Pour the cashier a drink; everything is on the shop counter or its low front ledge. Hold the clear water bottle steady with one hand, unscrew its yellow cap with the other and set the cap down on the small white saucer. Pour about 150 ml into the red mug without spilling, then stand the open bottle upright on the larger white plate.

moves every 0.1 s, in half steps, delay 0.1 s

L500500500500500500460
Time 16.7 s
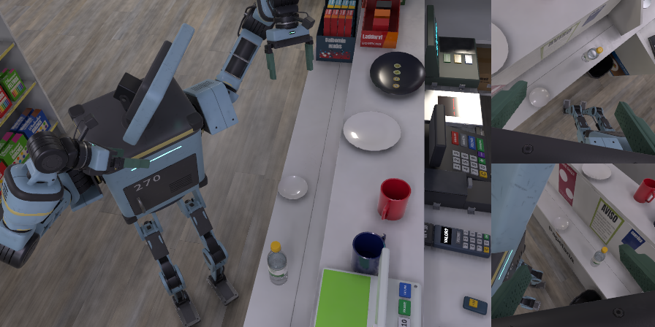C548 R412708443562565544573472438110e334733401 L512708516505590458412484456110e490711593

R510518500502502500500 L505508483505502497460
R524544499504506499500 L510520457511506492460
R538570494505510497500 L515534434518512488460
R545586493507512496500 L516542419522516485473
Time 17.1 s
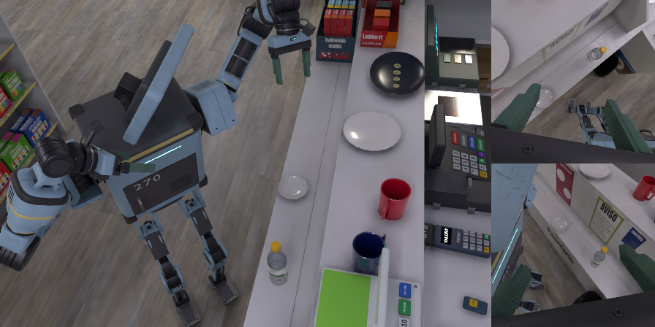C548 R417716443564563543571472435110e333738399 L514712508508593464409492459064e491707587

R550594494509512496500 L515550413524518485500
R552598496509512496500 L513558414522520485500
R552598496509512496500 L511564414520522488500e526482425
R553598498509512496500 L508568417520524490500e538496423
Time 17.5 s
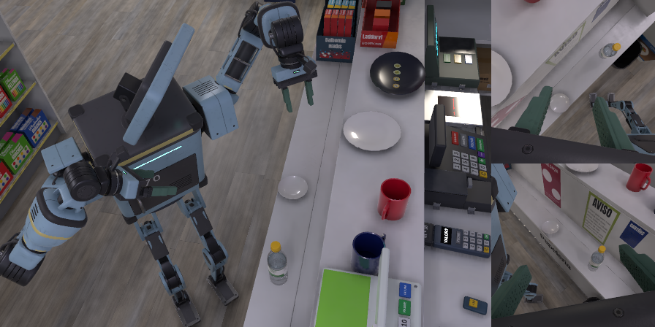C548 R428737442570559541564475427110e332751397 L517724490513597479404507473052e494700572

R552598496509512496500 L505572422518526490500e542508424
R552600496511512496500 L499576425517526493500e536510425
R552598496511512494500 L494578428515526495500e536516427
R550596496509512494500 L490580431513528495500e539524429
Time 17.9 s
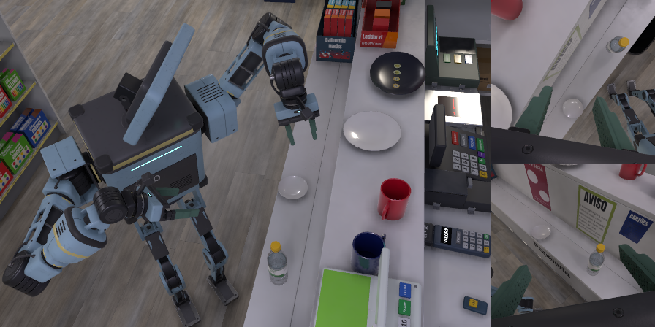C548 R439758441575553539556479420110e333764396 L517740473516598490401515493052e502702555

R552600496509512496500 L487586433512528498500e535528430
R552598496511512496500 L483586438512528500500e531532432
R552596496511512496500 L478586443510528500500e528534435
R552598494511512494500 L475592446509528502500e524534436
